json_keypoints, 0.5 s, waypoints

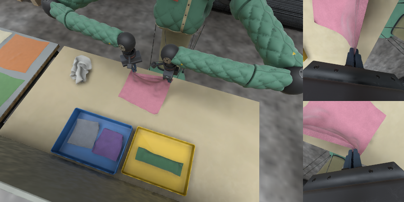R 526 -154 140, 0 11 -99, 58 -81 -9, 3. L 529 74 146, 0 15 -99, -100 1 0, 2. Base. Camera 988 84 847, -39 -9 -92, -31 95 4
{"right": {"points": [526.0, -166.8, 259.3, 519.7, -144.2, 141.0, 533.0, -162.9, 139.0]}, "left": {"points": [528.5, 55.3, 265.0, 517.7, 74.0, 146.4, 539.8, 73.8, 146.4]}, "base": [0.0, 0.0, 0.000]}

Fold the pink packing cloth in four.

{"right": {"points": [523.1, -166.0, 256.1, 517.5, -145.2, 137.6, 529.1, -161.4, 135.9]}, "left": {"points": [525.3, 55.8, 262.3, 514.2, 74.5, 143.8, 536.3, 74.2, 143.8]}, "base": [-0.1, 0.0, -0.001]}
